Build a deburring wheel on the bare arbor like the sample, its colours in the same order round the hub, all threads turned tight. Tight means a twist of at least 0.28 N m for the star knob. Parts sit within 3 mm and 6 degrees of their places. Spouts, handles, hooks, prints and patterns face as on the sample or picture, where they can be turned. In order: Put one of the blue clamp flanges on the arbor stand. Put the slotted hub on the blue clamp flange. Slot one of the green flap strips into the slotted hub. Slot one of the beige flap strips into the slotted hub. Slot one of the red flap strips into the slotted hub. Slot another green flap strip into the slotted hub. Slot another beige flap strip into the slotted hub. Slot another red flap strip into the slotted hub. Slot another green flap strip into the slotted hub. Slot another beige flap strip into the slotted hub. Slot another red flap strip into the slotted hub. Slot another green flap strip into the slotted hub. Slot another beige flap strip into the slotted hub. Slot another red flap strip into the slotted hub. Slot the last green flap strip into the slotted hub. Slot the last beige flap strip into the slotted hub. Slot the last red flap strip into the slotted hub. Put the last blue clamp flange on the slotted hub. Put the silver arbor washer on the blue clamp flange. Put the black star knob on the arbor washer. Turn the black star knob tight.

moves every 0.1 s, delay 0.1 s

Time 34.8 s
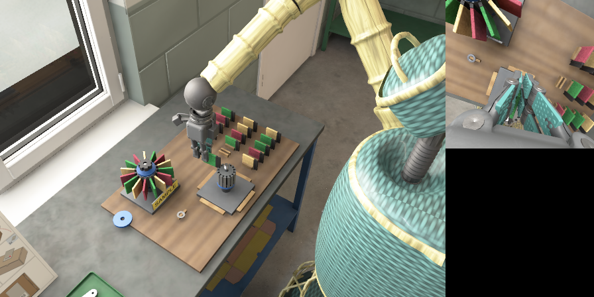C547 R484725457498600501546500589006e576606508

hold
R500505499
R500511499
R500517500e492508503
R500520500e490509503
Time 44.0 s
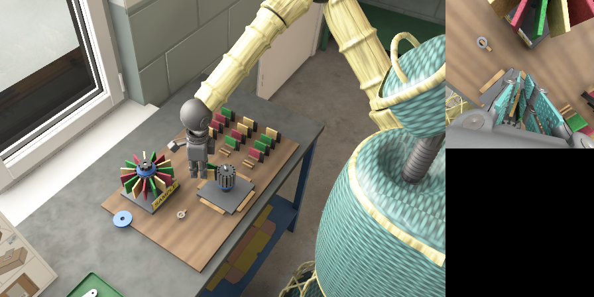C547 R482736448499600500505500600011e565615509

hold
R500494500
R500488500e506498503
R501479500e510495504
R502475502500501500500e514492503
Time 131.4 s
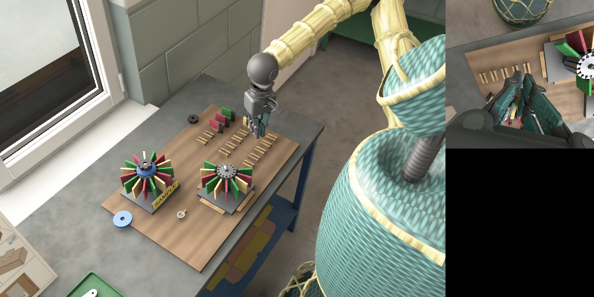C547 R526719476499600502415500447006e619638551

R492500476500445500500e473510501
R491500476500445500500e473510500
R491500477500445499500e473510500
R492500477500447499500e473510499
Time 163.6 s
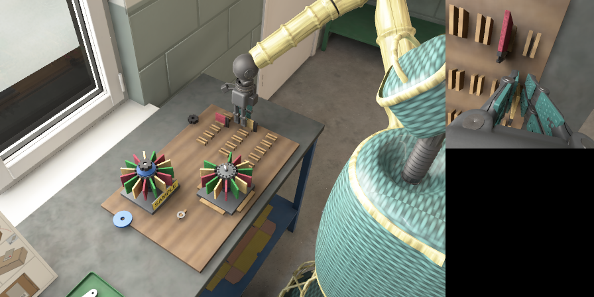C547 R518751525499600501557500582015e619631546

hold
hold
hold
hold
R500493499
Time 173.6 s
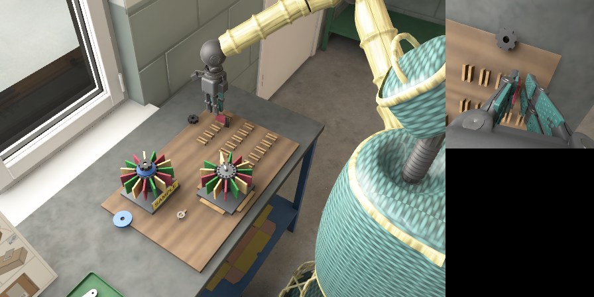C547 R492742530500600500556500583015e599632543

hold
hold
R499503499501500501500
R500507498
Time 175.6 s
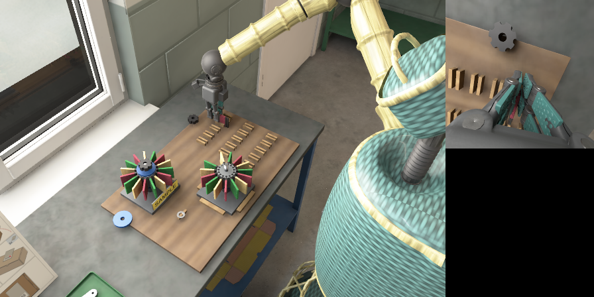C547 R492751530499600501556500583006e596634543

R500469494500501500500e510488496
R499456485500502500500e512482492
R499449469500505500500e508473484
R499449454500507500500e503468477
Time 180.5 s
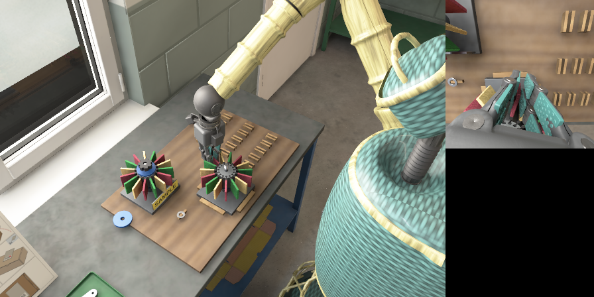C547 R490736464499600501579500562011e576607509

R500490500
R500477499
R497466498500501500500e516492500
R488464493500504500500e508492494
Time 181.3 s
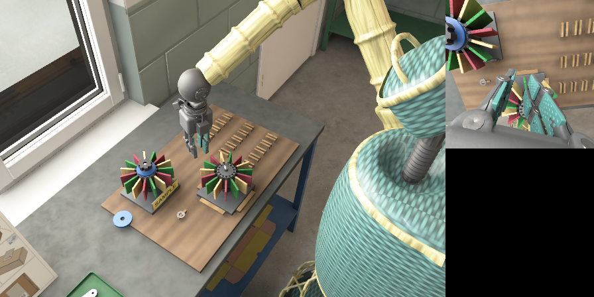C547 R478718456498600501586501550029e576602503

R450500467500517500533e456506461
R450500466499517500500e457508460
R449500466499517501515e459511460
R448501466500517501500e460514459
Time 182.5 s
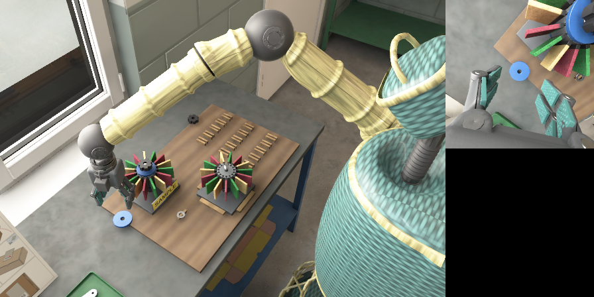C547 R424734419500600501599500489074e527624457

R501541502e489520507
R501528500e493512501
R501515500e496506500
R500506501
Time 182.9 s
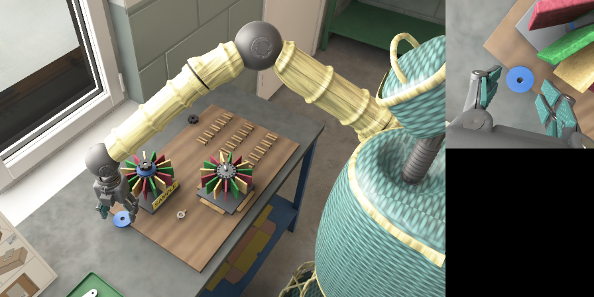C547 R424749419500600501599500488074e522633460

hold
hold
hold
hold
hold
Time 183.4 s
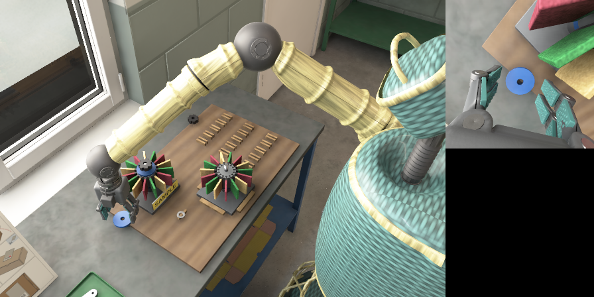C547 R424750419499600501599501488074e521634460

R500502499
R501505499
R501510499e497508507
R500513500e495514514
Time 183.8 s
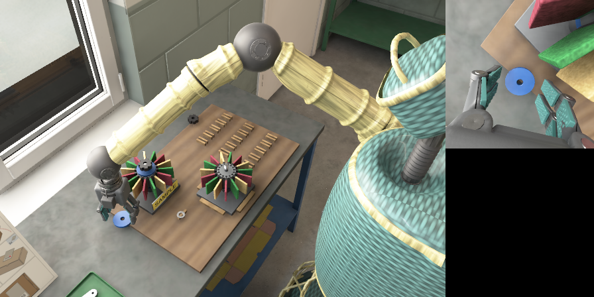C547 R424752419499600501599501488074e521634459

R500511501e496512511
R500507500
hold
hold
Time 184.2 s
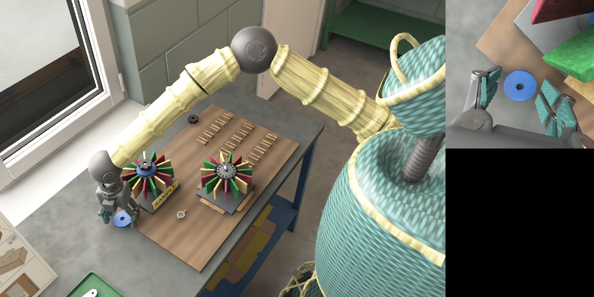C547 R424756419499600501599501488074e519638463

R500500501500500500478
hold
hold
hold
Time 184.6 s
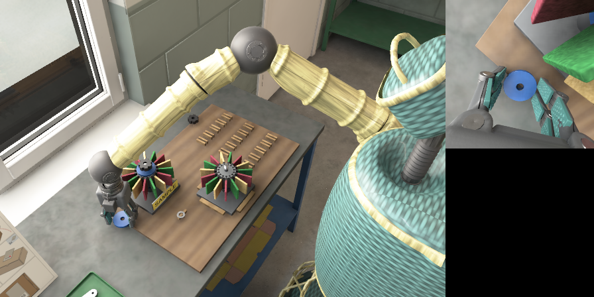C547 R424756419499600501599501488056e519638463

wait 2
R500493500500500500495
R500484500
R500467500e510484502
R501454499e513479503
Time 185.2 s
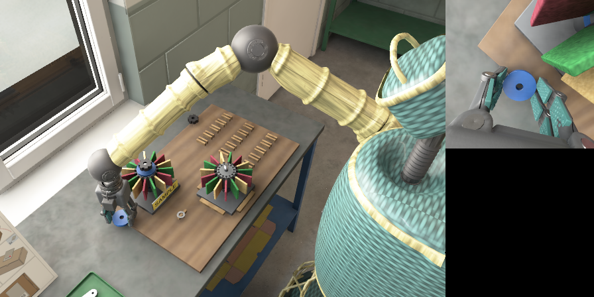C547 R424753419499600501599501488056e520637463

R501448500e515477503
R503448502e517476503
R514450507e523471508
R528453512e531466515
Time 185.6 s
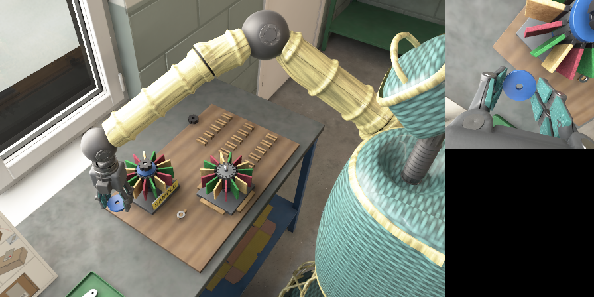C547 R425732419499600501599501488056e527627464

R542465519e538464523
R551481523e541467527
R555493524e542471528
R557498525e541474527
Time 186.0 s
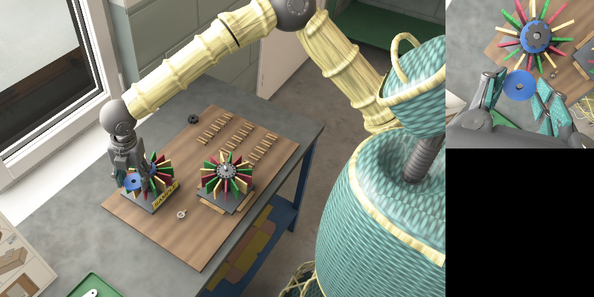C547 R441717426498600501599502488056e542612473

R557500525e541477526
R556501525e542480525
R556501525e543482524
R557501525e545483524
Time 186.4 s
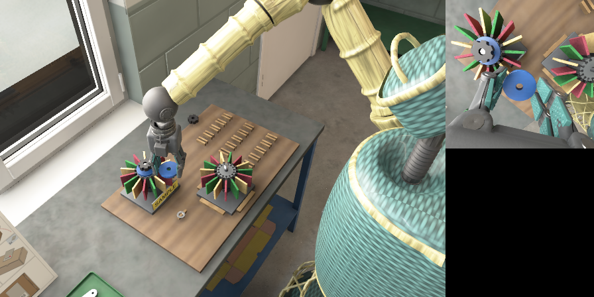C547 R465717437499600501599502488056e560601484

R557501525e546485523
R557501525500500499500e546487522
R553500523e545490521
R548501521e542492518
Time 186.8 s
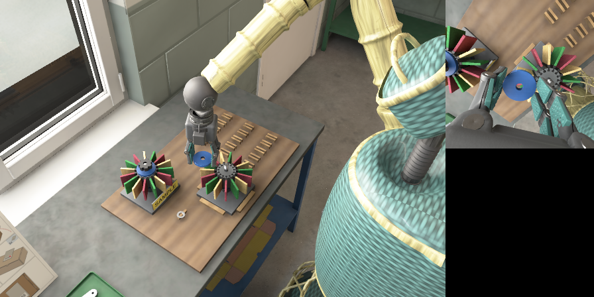C547 R489717448498600501599502488056e580595494

R534501515e529496512
R519501508
R507503503
R501504501
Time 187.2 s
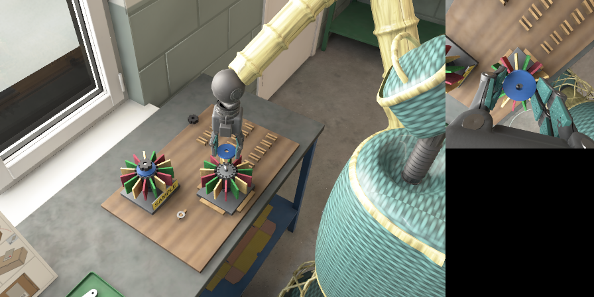C547 R504717455499600501599501488056e594592500

R500503500
hold
hold
hold
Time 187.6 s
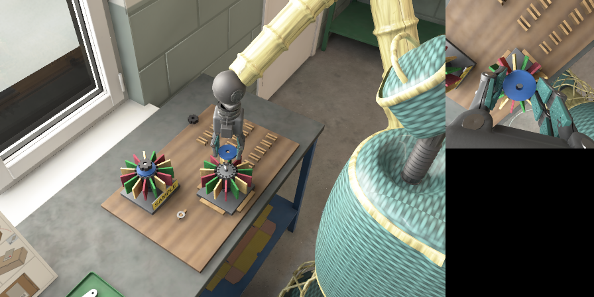C547 R504718455499600501599501488056e593592499

R499500496
R499501492
R498503486
R498505483
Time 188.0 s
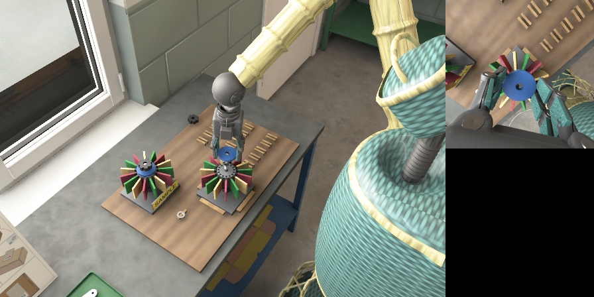C547 R504718453499600501599501488056e592592498

R499506485e491500493
R499506490500500501500e493501497
R500504496e496501499
R500503499e498500500
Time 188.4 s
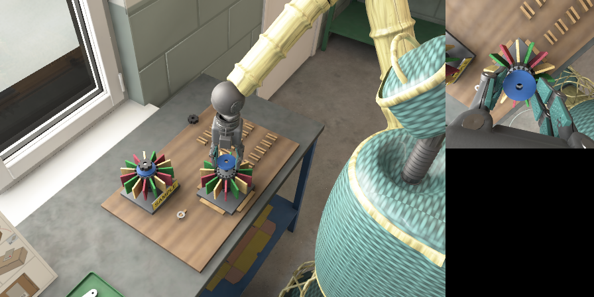C547 R503721447499600501599501488056e588592495

R500504500e498501500
R500504500e497501499
R500504500
R500504499
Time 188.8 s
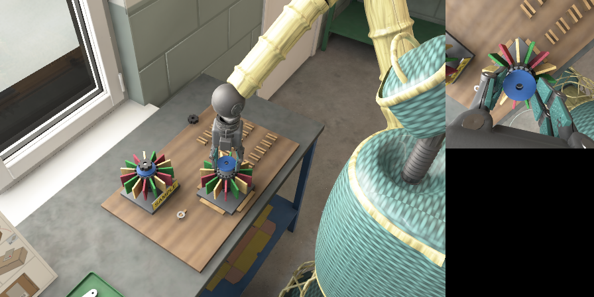C547 R503723447499600501599502488056e587592494

hold
R500501500
hold
hold
R500504500
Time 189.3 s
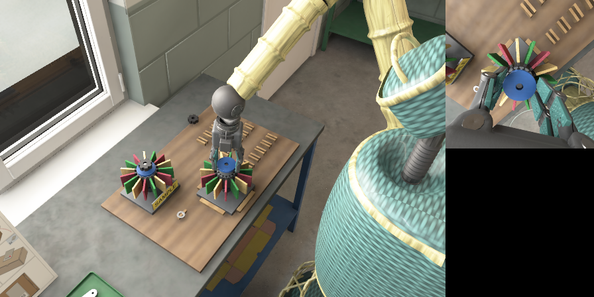C547 R503724447499600501599502488056e586592494

R500509500
R500512500
R500511499
R500507499
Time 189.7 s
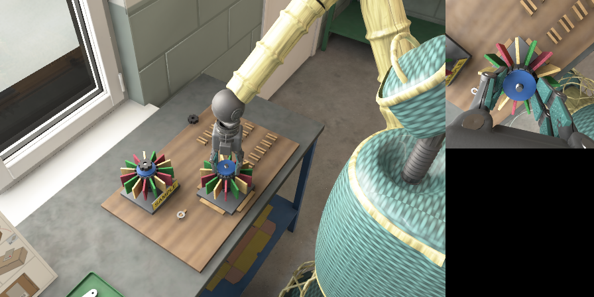C547 R503728447499600501599501488056e584592493

R500503500500500500511
R500501500
hold
hold
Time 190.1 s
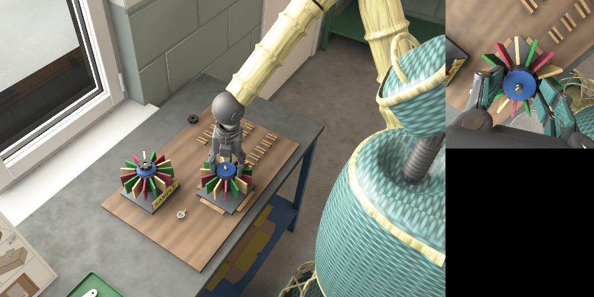C547 R503729447499600501599502488067e583593493

hold
hold
R500492500500499500500
R498483498500496500474e509500508
R493478494500485500500e506506515
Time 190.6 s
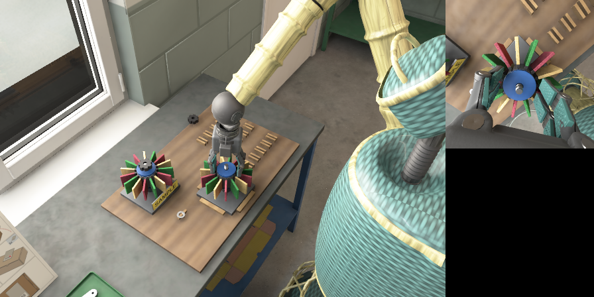C547 R503728447499600501599501488067e584593493

R486478491500472500500e497513520
R479487486501459499500e484522524
R475495482501450499500e471530525
R472501481500445499500e466534523
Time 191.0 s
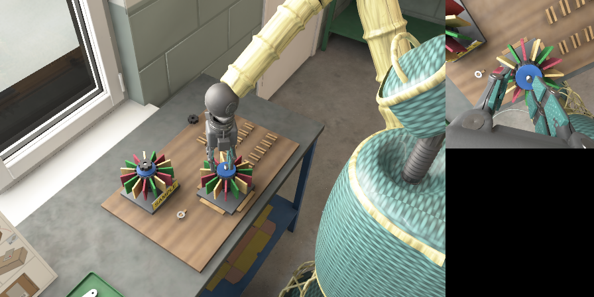C547 R498719443499600501596501526041e582598501

R472501481500445500500e465534519
R473503480500445500500e465535515
R473506480500444500500e464537512
R472518481500444500500e460541509
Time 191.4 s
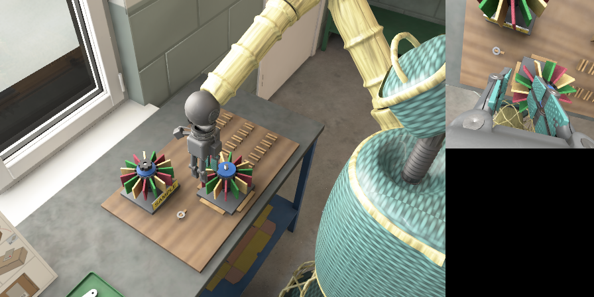C547 R486720435499600501547499588041e567612509

R473531481500445500500e457544505
R474541481500446500500e456547501
R475545482500449500500e459547498
R481545486500460500500e467541497
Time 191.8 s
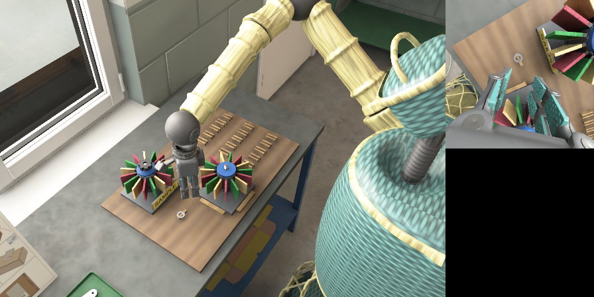C547 R474731427500600501467499594041e549631511

R488541491500474501500e476532497
R495530495500487501500e486520498
R499517498e494509499
R500506500
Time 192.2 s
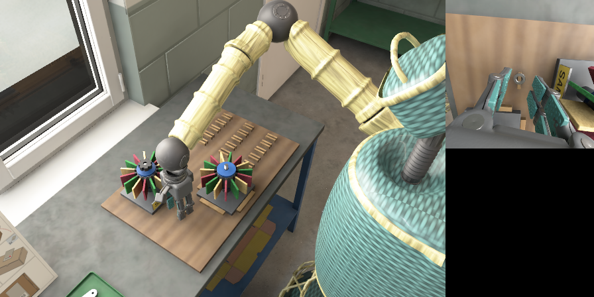C547 R468748422500600501431499572041e538645510

hold
hold
R500502500
R501505500
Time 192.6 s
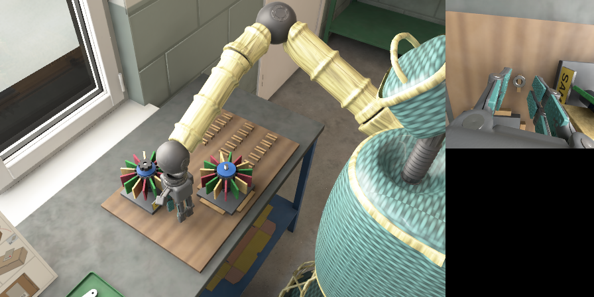C547 R468749422499600501431499572041e538646510

R501509500
R500511500
R500510499
R500506499
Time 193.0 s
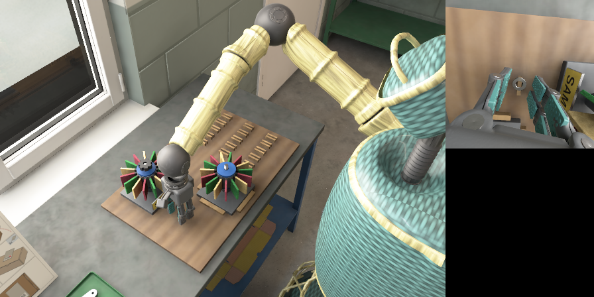C547 R468753422499600501431499572041e537647509

hold
R500501500
R500501500500500500476
R500500500
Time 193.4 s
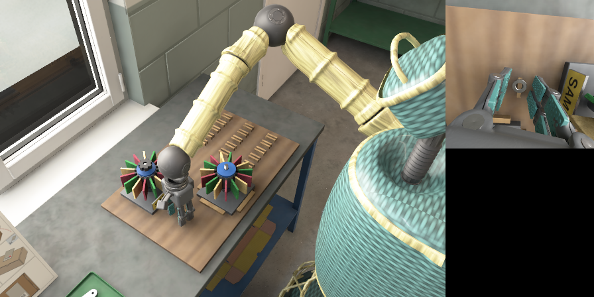C547 R468755422499600501431499572041e536648509

hold
hold
hold
hold
R500492500e502499502
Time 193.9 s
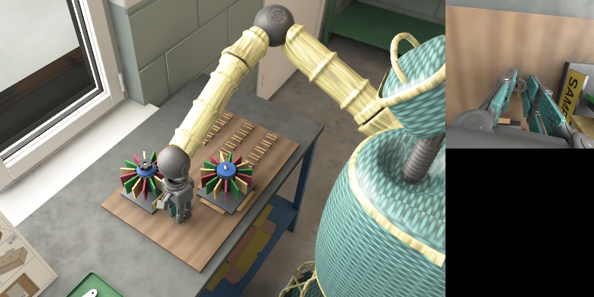C547 R468755422499600501431499572022e536648509

R500482500e505494502
R502466501e511485503
R505454503e518478505
R517446512e530473513
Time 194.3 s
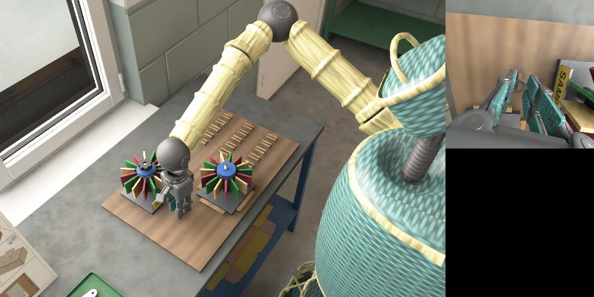C547 R469744423499600501431499572022e539645510

R531447521e541473522
R543450529e551475530
R549458533e556480533
R549474533e554488533
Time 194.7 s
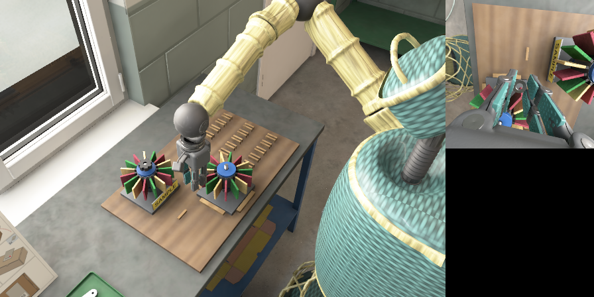C547 R483722432498600501431498572022e556633519

R546489531e547496530
R532498522
R518501512
R507503504
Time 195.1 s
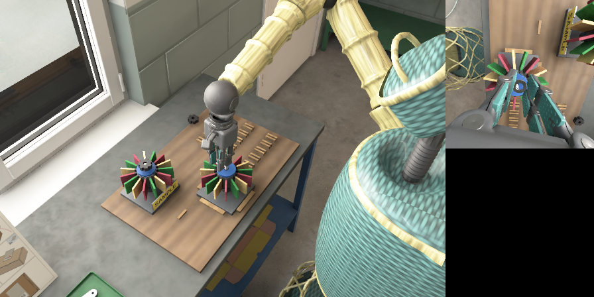C547 R499717444499600501431499572022e576630531

R502504501
hold
hold
hold
